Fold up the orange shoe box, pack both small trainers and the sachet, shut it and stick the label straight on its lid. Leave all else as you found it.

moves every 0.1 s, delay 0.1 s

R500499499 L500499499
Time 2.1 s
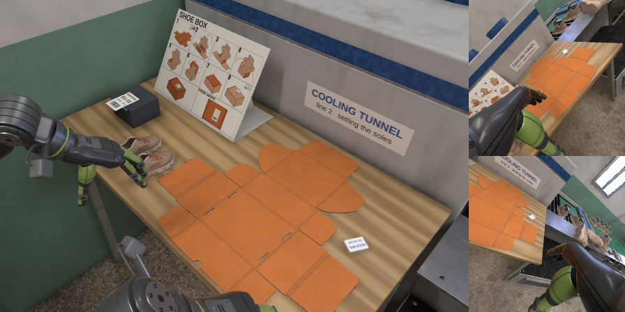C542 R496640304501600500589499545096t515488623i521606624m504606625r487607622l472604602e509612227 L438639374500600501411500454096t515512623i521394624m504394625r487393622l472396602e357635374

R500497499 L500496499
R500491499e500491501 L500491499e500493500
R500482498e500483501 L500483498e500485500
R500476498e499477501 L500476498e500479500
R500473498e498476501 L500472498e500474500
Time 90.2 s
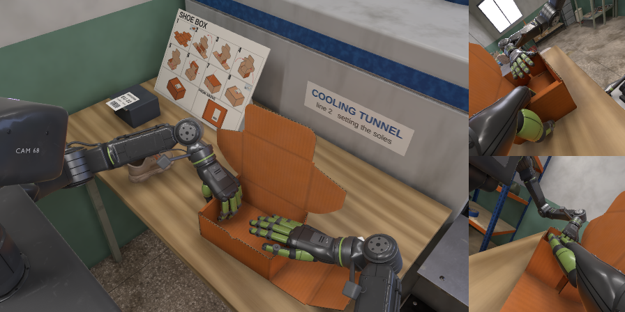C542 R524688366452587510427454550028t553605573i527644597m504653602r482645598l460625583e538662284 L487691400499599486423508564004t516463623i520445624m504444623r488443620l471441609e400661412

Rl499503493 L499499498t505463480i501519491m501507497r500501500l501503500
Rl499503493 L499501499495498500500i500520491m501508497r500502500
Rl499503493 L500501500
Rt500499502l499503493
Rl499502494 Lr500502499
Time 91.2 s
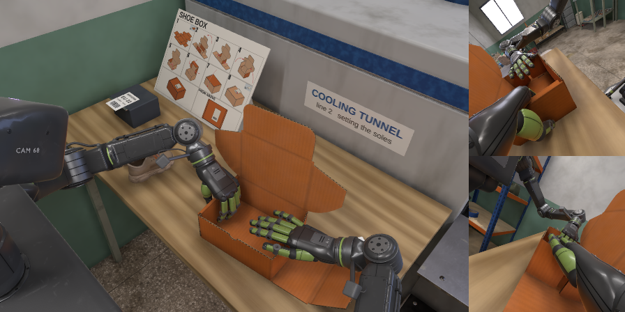C542 R524688366451587510427453550029t551605574i527644597m504653602r482645598l458630572e538662284 L487690400499599484423510564003t516463624i520445625m505445624r488446620l472445609e400661411

R499502499l501494510 L499497500t502474489i500512495m500503498r500499501
Rl501496506 L499495500t502479492i500510496m500502499
Rl500498504 Lt501482494i500508497m500501500r500501500
Rt500499502l500499503 Lt501484495i500507498
Lt501485495i500506498m500501500
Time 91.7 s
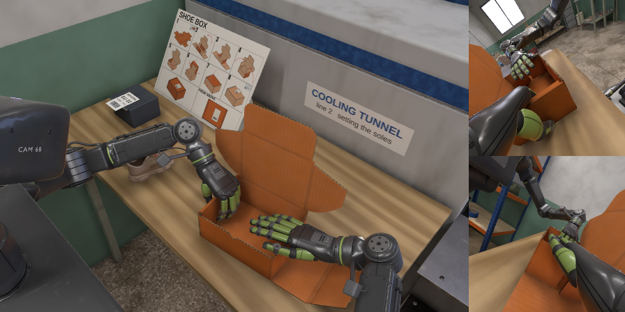C542 R524688366451587510427454550029t551605574i527644597m504653602r482645598l460624583e538662284 L487690400499599483423510563005t516464624i521444625m504445624r488445621l472445609e400661411

Rl500499501 L499500500t501486495i500505498
Rl501498502 L500503500m500500499
L500505500t502487495
Rl500500499 L499508500t502487496i499504499
Rt499500501l500501498 L499511500m500500501
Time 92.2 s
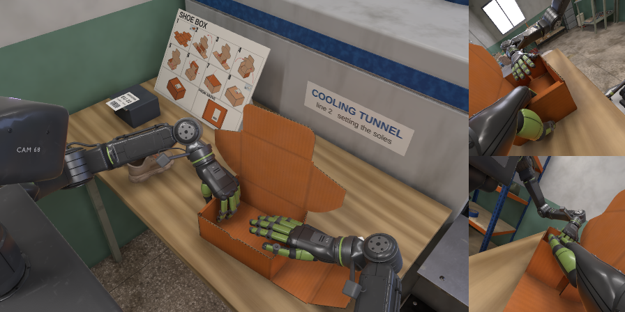C542 R524688366452587510427454550029t551605575i527644597m504653602r482645598l460622587e538662284 L487690400500598483423511563006t516465625i521445625m504444624r488446621l472445609e400661411

L499514500498499502500t501488496
L499517499499499504500t499488496
Rt500499501 L499520499500499506500
L499521499499500506500t499489497
hold
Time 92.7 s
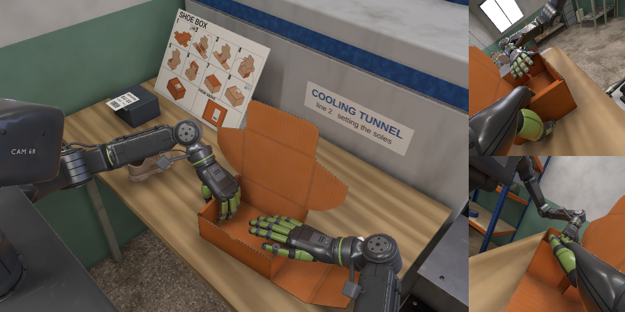C542 R524688366452587510427454550029t550605575i527644597m504653602r482645598l460623585e538662284 L487691400499599486423508563005t517464624i520444625m504444625r488446621l472445609e400661411

Rt501500501
hold
hold
Rt499499500
Rt498500500
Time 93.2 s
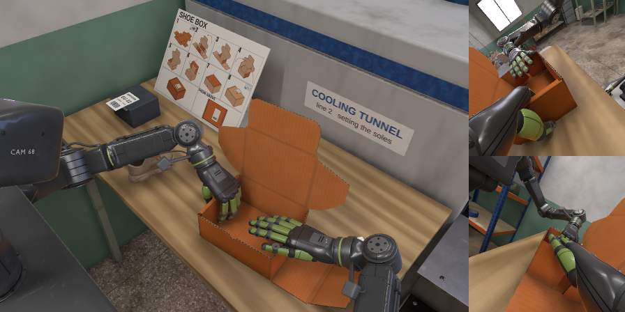C542 R524688366452587510427454550028t552605575i527644597m504653602r482645598l460623585e538662285 L487691400499599488423507563005t518465624i520444625m504444624r488446621l471445609e400661411

R502496500502502498500t501499501 L499516499497500504500t499483494i500507497m500501499
R506483499505506496500t501499501 L499512499501500504500t500474489i500512495m500504498r500502499
R513473494507508495500t504499501 L500509499502500504500t501472488i499513494m500505498
R524472485505506496500t504499500
R531475478503504497500t504499499
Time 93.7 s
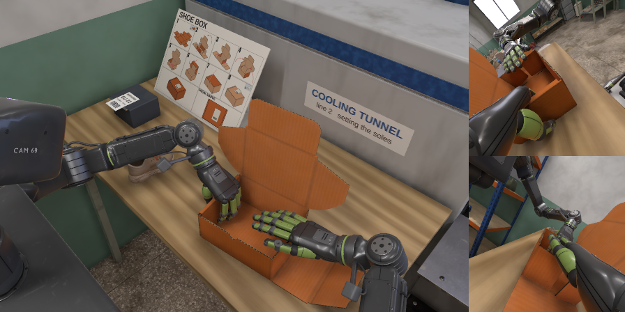C542 R527682365457588518428454552029t551605575i527644597m504653602r482645598l460623585e540661279 L487692401498600491423504563004t518463624i521444625m504444624r488446621l471445609e400660412

R534476477502503497500e511483481 L499508499499501502500
R533477477501502497500e511482483
R533477477501502498500
R533477476501503498500
R533477476501503497500
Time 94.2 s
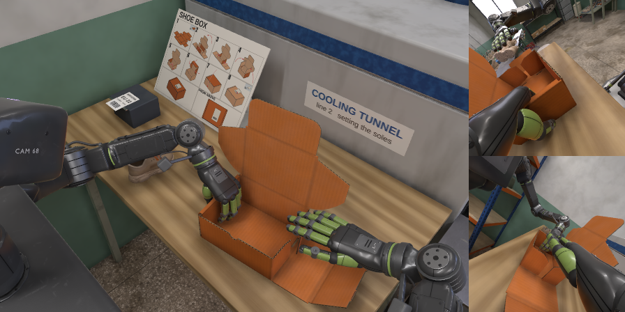C542 R544669353463590524429456555030t555604574i527644597m504653602r482645598l460623585e546653269 L487691400497600491423504564003t518463624i520444625m504445624r488446621l472445609e401660412

R526482481500502497500
R514490490
R503497498
hold
hold
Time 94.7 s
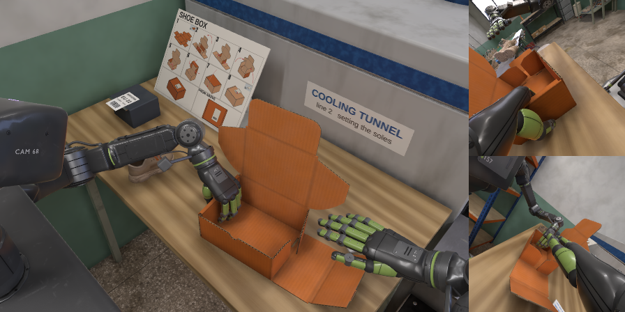C542 R555662346467591526429458557030t555604574i527644597m504653602r482645598l460623585e548648265 L487691400497600491423504564003t518463624i520444625m504445624r488446621l472445609e401660412

hold
hold
Rt509494504i499496505m500498502
Rt522470518i497486514m500490509r501495505l500499502
Rt516441537i496477520m500473519r503485514l503495507
Rt484418543i496470520m500465517r504478517l507489512
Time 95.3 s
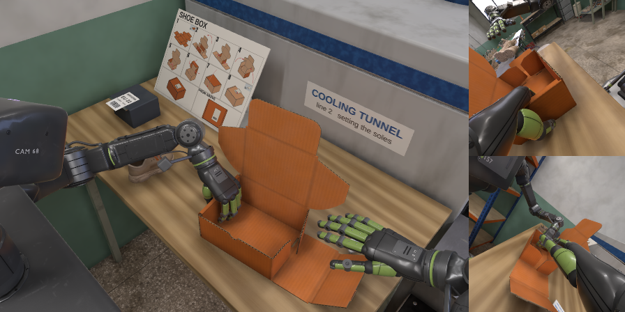C542 R555662346467591526429458557039t572586587i525635607m504646609r483641601l461622586e548648265 L487691400497600491423504564003t518463624i520444625m504445624r488446621l472445609e401660412

Rt446415531m500470512r504473516l509487512
Rt445442512i499486506m500481505r502484509l508488510
Rt469470499m500490502r501486505
Rt490488497l502496503
Rt494496499
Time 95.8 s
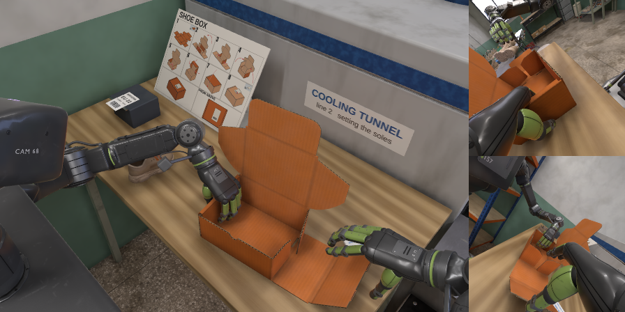C542 R555662346467591526429458557096t521490624i521602625m504607625r487610621l471606601e548648265 L487691400497600491423504564003t518463624i520444625m504445624r488446621l472445609e401660412

Rl501499501
R500499501501500501500
R500494507505498505500
R500491514508496510500
R501500515508497511500
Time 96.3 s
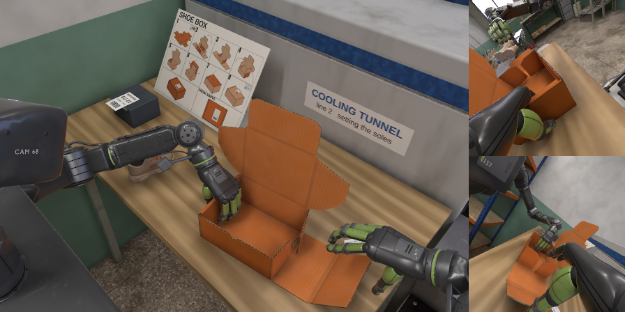C542 R555660348462588529430452553096t515488623i521601626m504607625r487607621l472604602e548648267 L487691400497600491423503564003t518463624i520444625m504445624r488446621l472445609e401660412

R501514510507498509500
R501527503505499507500
R500534500504499505500
R495532503502500502500
R489526507499500499500e495509500
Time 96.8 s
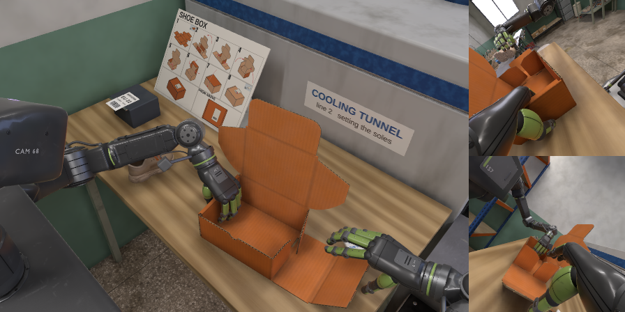C542 R555671352449578537437437545096t515488623i521601626m504607625r487607621l472604602e545654275 L487692400497600491423504564003t518463624i520444625m504445624r488446621l472445609e401660412

R483519511497500495500e497506497
R478514515495500493500
R476511517495500492500
R476510517495500493500
R481510513496500494500
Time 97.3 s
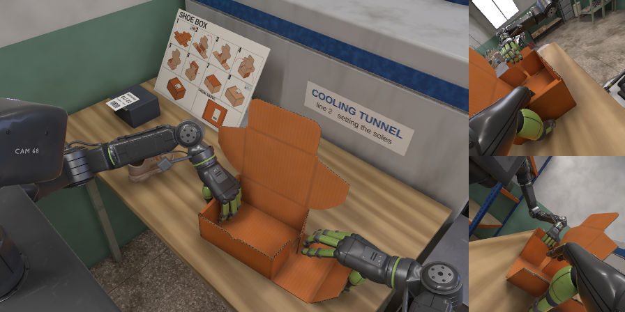C542 R545681359457585531431447549096t515488623i521601626m504607625r487607621l472604602e542658275 L487691400497600491423504564003t518463624i520444625m504445624r488446621l472445609e401660412

R486509510497500495500
R490507507
R492503505
R494502504
R493501504500500500500 L500508499
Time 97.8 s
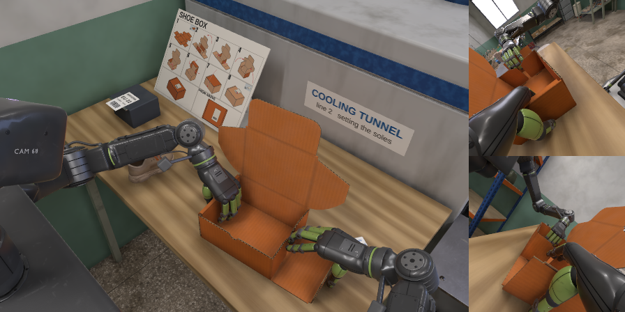C542 R539684363462589528428453551096t515486622i521601626m504606625r487607621l472604602e541660276 L487691400497600491423504564003t518463624i520444625m504445624r488446621l472445609e401660412

R492495505496500496500t500503501
R492488506493500490500t500504501
R491485507491500487500
R489486507490500486500t500506502i500506498
R487485509490500486500t500507502i500507497
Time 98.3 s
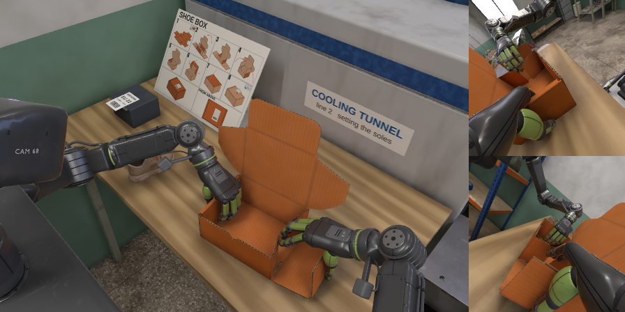C542 R536680365477596517422471556096t515484622i521601626m504606625r487607621l472604602e543656278 L487692400497600491423503564003t518463624i520444625m504445624r488446621l472445609e401660412

R485482511492500488500t500508502i500507497e507481516
R486480510497500496500t500509503r500501501
R489480508503500505500i500506498
R491481506507500511500t500510503i500504498
R492481506509500512500t500511503i500501499r500499500
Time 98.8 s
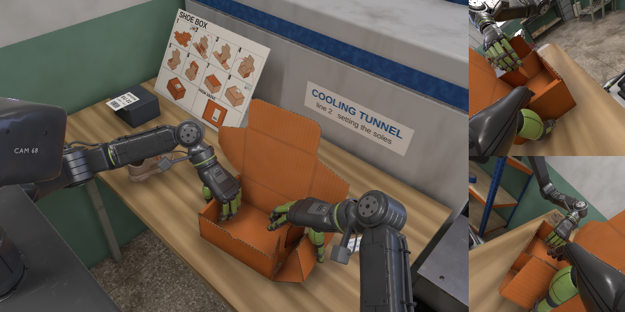C542 R531672369487599510420483558096t515484622i521605624m504606625r487608622l472604602e546650283 L487692400497600491423504564003t518463624i520444625m504445624r488446621l472445609e401660412

R491482507510500513500
R490483508510500514500t500509502
R489485508510500514500i500503499
R488486509509500514500
R487488510509500513500
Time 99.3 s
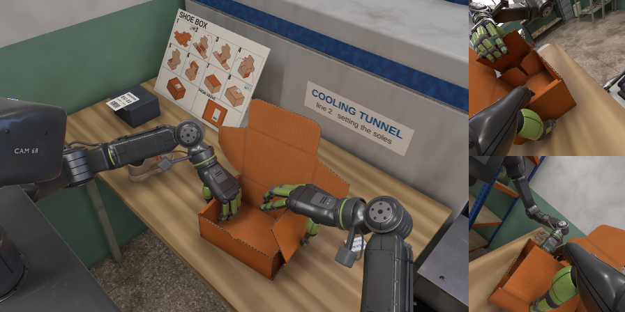C542 R524661374463589527428454552096t515493624i521603625m504606625r487607622l472604602e544654283 L487692400497600491423504564003t518463624i520444625m504445624r488446621l472445609e401660412

R486491510508500511500t500501500
R490494507
R496497502502500502500t500499499
hold
R500500500t500501500
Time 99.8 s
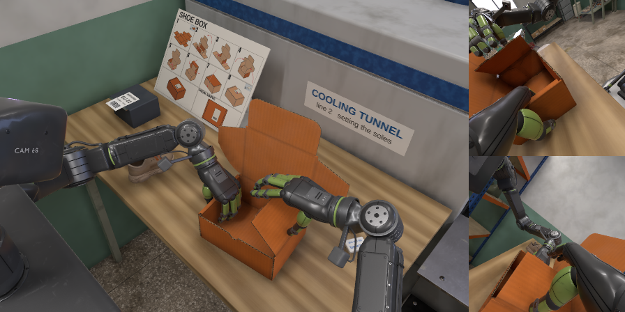C542 R519658377453581535434442547096t515491623i521605625m504606625r487607622l472604602e540659285 L487692400497600491423504564003t518463624i520444625m504445624r488446621l472445609e401660412

hold
Rt501502501
hold
hold
Rt500501500
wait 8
Rt501502500
hold
Rt501501500
hold
hold
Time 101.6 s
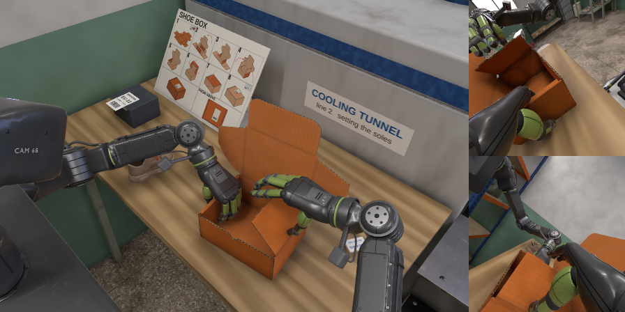C542 R519658377453581535434441547096t516491623i521605625m504606625r487607622l472604602e540659285 L487692400497600491423504564003t518463624i520444625m504445624r488446621l472445609e401660412

hold
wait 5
R502499498500500501500t500504502i500498500m500498500r500499500l500499500
R514494490502499504500t500518503i500488501m500487500r500488500l500491505
R528489480504499506500t500517501l500492504
R536490475504499506500i500491499m500488500r500490499
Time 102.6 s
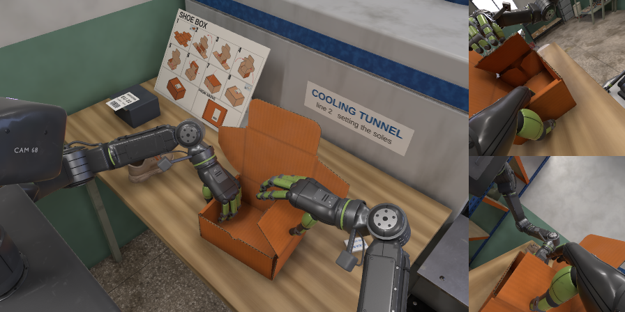C542 R523656375450579536436438545081t516501625i521595627m504598625r487599622l472599605e541659284 L487692400497600491423504564003t518463624i520444625m504445624r488446621l472445609e401660412

R537494474t499501499i500492499m500490500r500489500l501490503e507491486
R536497475501500502500t499501500i500497500m500495500r500495500l500494502e508490487
R536498475502500502500m500499500r500495500e507491490
R536502475502500502500t500507500i500498500m499500500
R536505475501500502500t500501500m500497500
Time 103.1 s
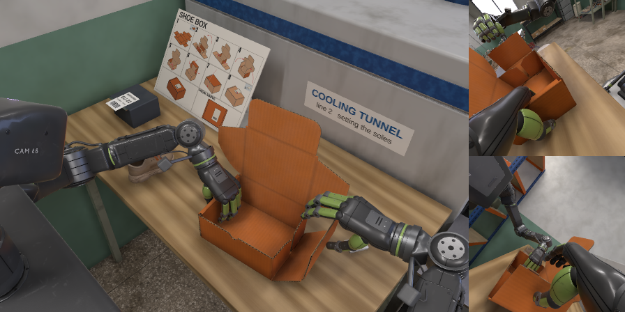C542 R540653362445574539439433542066t515507624i521588626m504588625r488588622l473585610e544655277 L487692400497600491423504564003t518463624i520444625m504445624r488446621l472445609e401660412

R533511476501500502500t501506500r500499500
R529517479501499502500t500497500
R524526483
R517532488500500501500
R504537496t500499500
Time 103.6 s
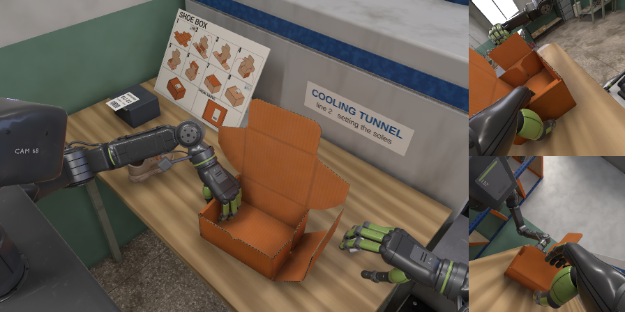C542 R557661351442571541442429540061t515510624i521585625m504585625r488586622l473585610e545652277 L487692400497600491423503564003t518463624i520444625m504445624r488446621l472445609e401660412

R493538503
R483527511
R477512516e493512496
R475497518
R476489517
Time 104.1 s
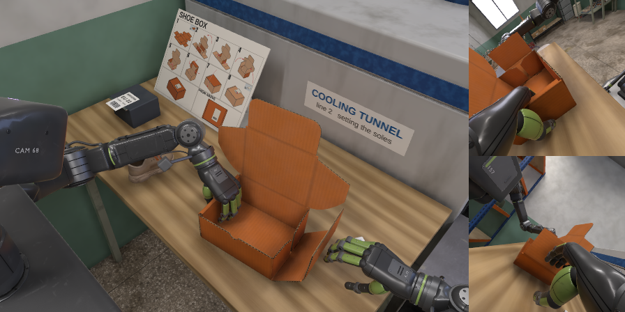C542 R553676353442570541442429541062t515508624i521585625m504585625r488586622l473585610e542658279 L487692400497600491423504564003t518463624i520444625m504445624r488446621l472445609e401660412

R476487517
R475488517
R474490518499500498500i501500500
R474491518497500496500
R473494519496500494500e500500502
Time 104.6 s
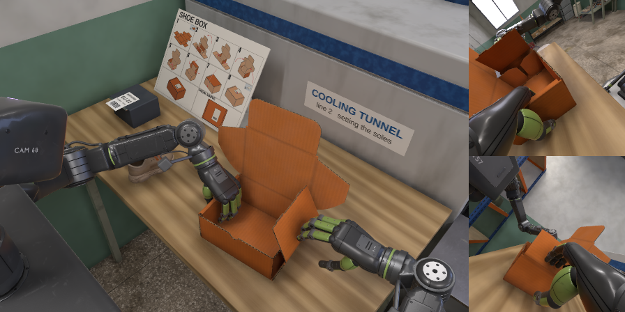C542 R538670364444573539441431542062t515508624i521585625m504585625r488586622l473585610e539662278 L487692400497600491423504564003t518463624i520444625m504445624r488446621l472445609e401660412

R473498519495500492500
R474503518494500491500i500501500
R475507517493500489500m500502501
R482510512491500487500
R490510507490500486500
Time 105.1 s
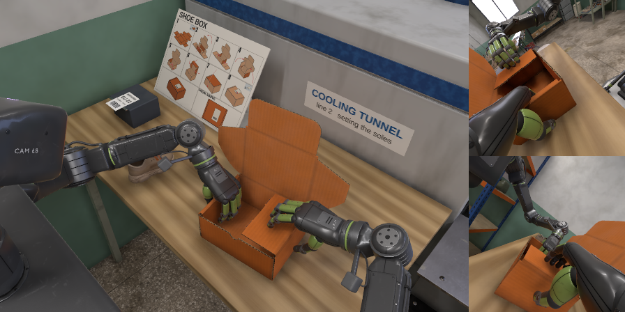C542 R525672373457585530430447549062t515508624i521585625m504586625r488586622l473585610e540661281 L487692400497600491423504564003t518463624i520444625m504445624r488446621l472445609e401660412

R496507503494500491500
hold
hold
Ri499499500
hold
R500500500499500499500t500505500r500495500l499501499
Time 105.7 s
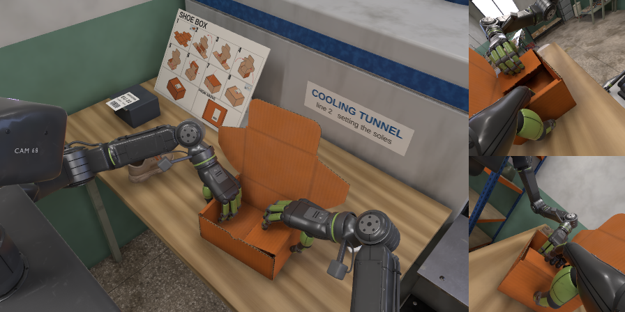C542 R524675374466591524425459552063t515508624i521586625m504586625r488586622l473585610e541659283 L487692400497600491423504564003t518463624i520444625m504445624r488446621l472445609e401660412

R500500500498500498500i501500500l499501499
R500501501498500497500t500505500i501500500r500495500l499501499
R500502501498500496500t500504500r500495500l499503498
R500502501497500496500t500507500i499495500m500498500r500499500l499500498
R500502500497500496500i499496500r500499500
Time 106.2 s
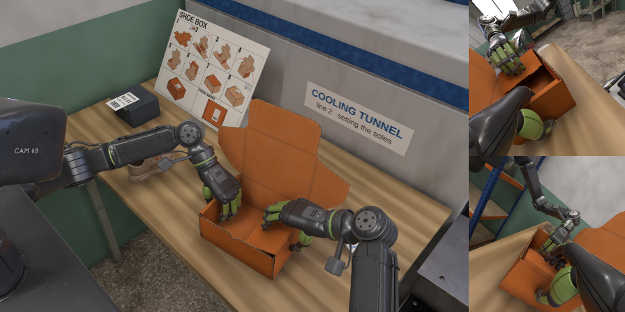C542 R524675374471593521423464553058t515513624i522585625m504586626r488580622l473583611e541658284 L487692400497600491423504564003t518463624i520444625m504445624r488446621l472445609e401660412

R500503500497500496500t500506499i500495500m500497499r500499500l500498498
R499503500498500496500t500506499i500496500m500497499r500498500l500498499
R499503501498500497500i500496500m500497500
R500503500497500497500t500505500i500496500r500498500l500498500
R500503500497500496500i500497500
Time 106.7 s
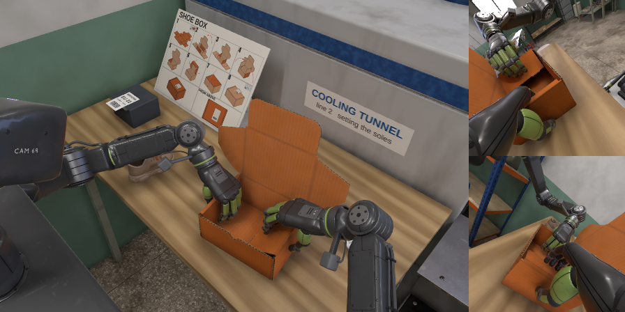C542 R524677374477596516421472555050t515517624i521581625m504582625r488579622l473580609e542656285 L487692400497600491423504564003t518463624i520444625m504445624r488446621l472445609e401660412

R500503500497500496500t500505500i500496500m500498500r500498500l500498500
R500503500497500497500t500505500m500497500r500498500
R501503499498500497500t500505500i500496500l500498500
R501503499498499496500t500505500m500498500r500498500l500498500
R501502499497499496500t500506499i500496499m500497499r500499500l500498500
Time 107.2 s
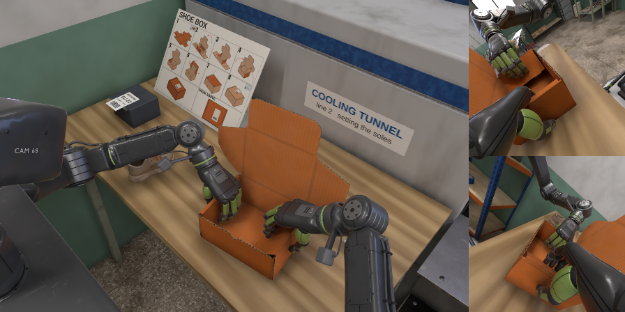C542 R525678373484598512420480556043t515521624i521578626m504579625r488576622l472577609e542655286 L487692400497600491423504564003t518463624i520444625m504445624r488446621l472445609e401660412

R500502500497500496500i500495499r500499500l500497500
R500502499498500496500t500506499i500495500m500497500r500499500
R500502499498500497500t500507499i500495500
R501502499497500497500t500508499i500495500m500497500r500498500
R501502500497500496500t501509499i500494499m500497500l500498500
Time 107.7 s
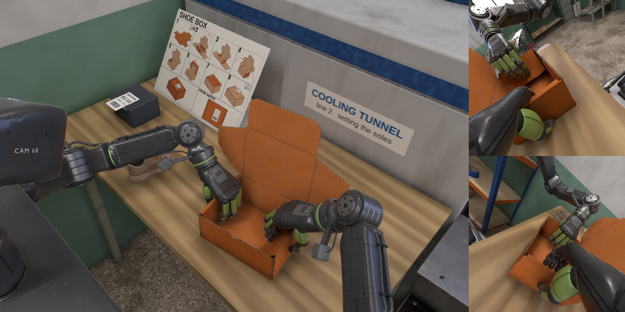C542 R525679373491599507418489557035t515525624i521574625m504576625r488575622l472574609e543653287 L487692400497600491423504564003t518463624i520444625m504445624r488446621l472445609e401660412

R501502500498500496500t501509498i500493499m500497500r500498500
R500502499498500496500t501510498i500492499m500496500r500498500l500497500
R500502499497500497500t500511498i500492499
R501502499497500497500t501511497m500497499r500498499l500498500
Rt501512497i499491498m500496499r500498499l500497500
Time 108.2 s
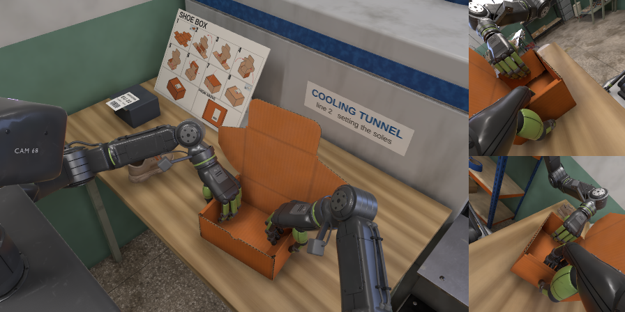C542 R526680372498600501418498557025t515530623i521570625m504571625r488572622l472571609e543651289 L487692400497600491423504564003t518463624i520444625m504445624r488446621l472445609e401660412

R501502499499500499500t501513497i499490498m500495499
R501502499t501513497i499489498m500495499r500499500
R502502499t501514496i500488497m500494499
R502503498t502515495i500487496m500493498r500499500l500498500
R502503498t502516495i500486496r500499500
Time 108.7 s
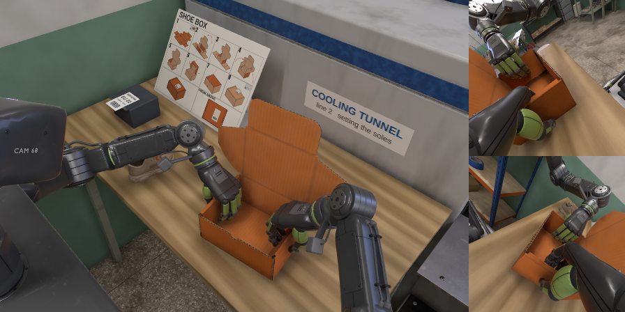C542 R527680372500600500418500557022t515533623i521569625m504570625r488570621l472568609e544651289 L487692400497600491423504564003t518463624i520444625m504445624r488446621l472445609e401660412

R502507498497499502500t502516495i499486496m500493498r500498500
R502511498493499504500
R501513497491499506500t502516495i499485496m500493498
R500515497492499506500t502517494r500498500l500499500
R500516497496499507500t502518493i500488497m500495499
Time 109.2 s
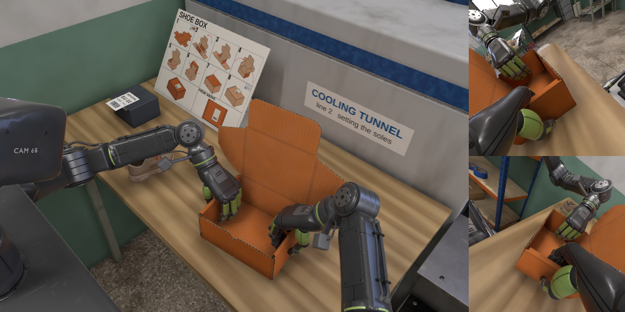C542 R528683371494599492418499557011t515538622i521563624m504564623r488568621l472566609e543651292 L487692400497600491423504564003t518463624i520444625m504445624r488446621l472445609e401660412

R501516497501500508500t502519492i500489497r500498500l500498500
R501517497503501508500t502519492i500489496m500496499r500498500
R500517497503501506500t502519492i499488496r500498500e498509492
Ri499488496m500496499r500498500l501499500
R498512499t503521491r500498500
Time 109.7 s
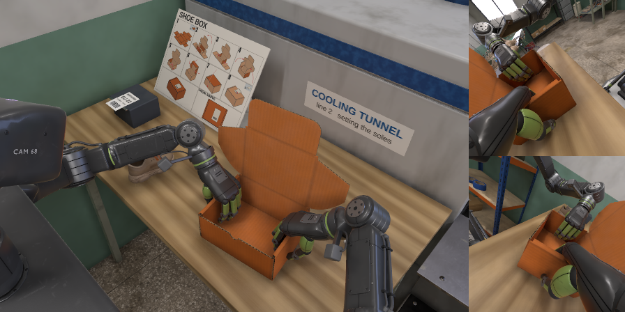C542 R528687371482598495418488557004t516542620i521560623m504561623r488564621l472564609e542653291 L487691400497600491423503564003t518463624i520444625m504445624r488446621l472445609e401660412

Rt503522490r500497500l501499500
Rt503522489i500488496l500499500
Rt503520491i500489497r500498500
R497507499t502514494i500492498m500499500
R497503499t501510497i500495499m500501501
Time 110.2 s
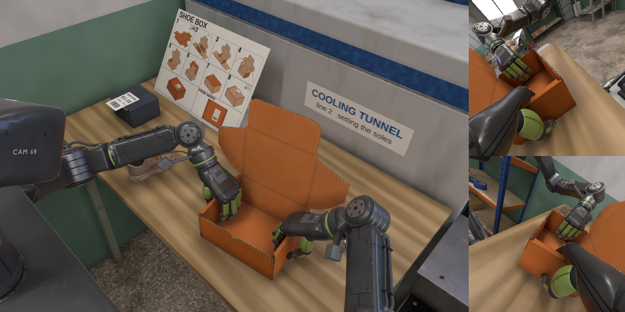C542 R528687371483598495418489556004t516542620i521560624m504561623r488561621l472563609e542653291 L487691400497600491423503564003t518463624i520444625m504445624r488446621l472445609e401660412

R497505499t501507498i500496499
R497509499t501505499i500497499m500501500
R497512499t501504499i499498499m500502500
R498514499t500503499i499500500
R498516499t500503499
